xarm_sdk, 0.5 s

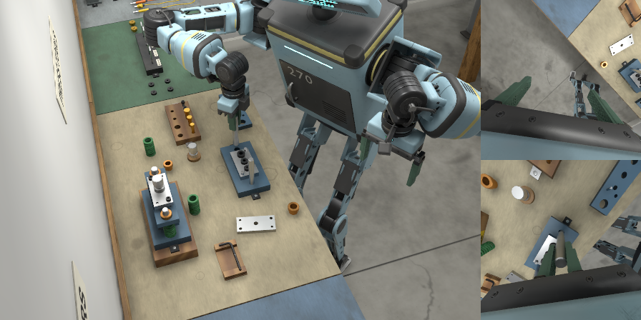R 343 -112 1015, 0 -1 -100, -97 -26 1, 18. L 376 399 1204, 0 0 -100, 0 -100 0, 110. Base. Camera 1162 718 2060, -49 -49 -72, -68 74 -4
right.set_servo_cartesian([342.8, -112.4, 1014.8, 179.6, -0.7, -75.1])
right.set_gripper_position(143)
left.set_servo_cartesian([376.5, 398.7, 1203.7, 179.9, 0.2, 0.0])
left.set_gripper_position(850)
base.move(0.0, 0.0, 0.0)

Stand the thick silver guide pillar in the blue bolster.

right.set_servo_cartesian([342.1, -110.2, 1004.4, 179.7, -0.5, -75.1])
right.set_gripper_position(3)
left.set_servo_cartesian([376.2, 397.9, 1204.2, 179.9, 0.1, 0.0])
base.move(-0.1, -0.1, 0.0)
